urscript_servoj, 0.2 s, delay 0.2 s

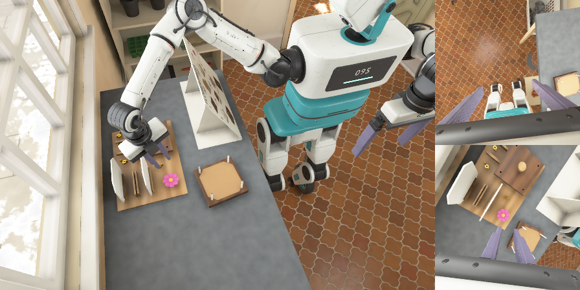R joints 18 132 -61 87 -40 75 110, 167 -638 1024, -9 17 -98, -42 89 20, 31. L joints 122 3 -87 82 -59 98 -98, 368 -56 1165, 0 0 -100, 0 -100 0, 128. Torso joints 382. Base. Camera 650 -576 1769, -55 14 -83, 26 97 -1
servoj([0.3163, 2.3041, -1.0576, 1.5232, -0.6907, 1.3132, 1.9267]) # right
rq_move(194) # right
servoj([2.1268, 0.0444, -1.5188, 1.4283, -1.0247, 1.7121, -1.7019]) # left
rq_move(0) # left
set_torso([0.382])
set_base([0.000, 0.000, 0.0000])

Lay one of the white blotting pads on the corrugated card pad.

servoj([0.3459, 2.3191, -1.2817, 1.4743, -0.6471, 1.0467, 2.1457]) # right
servoj([2.1270, 0.0447, -1.5194, 1.4290, -1.0257, 1.7118, -1.7020]) # left
set_base([0.000, 0.000, -0.0002])
